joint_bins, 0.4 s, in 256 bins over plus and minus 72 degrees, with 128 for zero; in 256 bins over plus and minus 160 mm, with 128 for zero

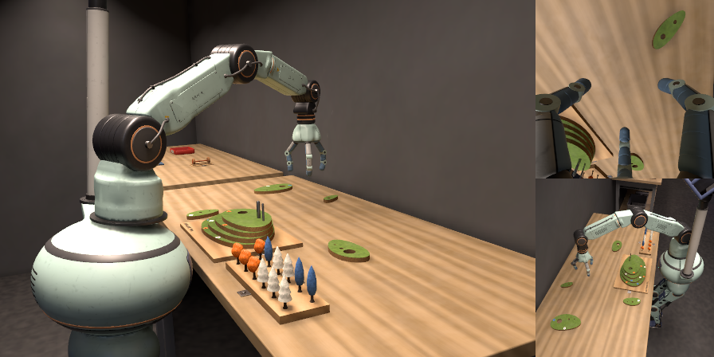R joints -28 53 52 -3 70 81, 584 307 126, 0 0 -100, 61 -79 0, 104, tips 0 -61 146, 52 30 147, -52 30 147. Torso joints 305. Base. Camera -152 -1073 397, 39 90 -19, 92 -40 -4

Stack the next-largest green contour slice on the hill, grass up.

128 128 128 128 128 128 188 128 128 128 128 128 128 128 128 128 128 128 172 128
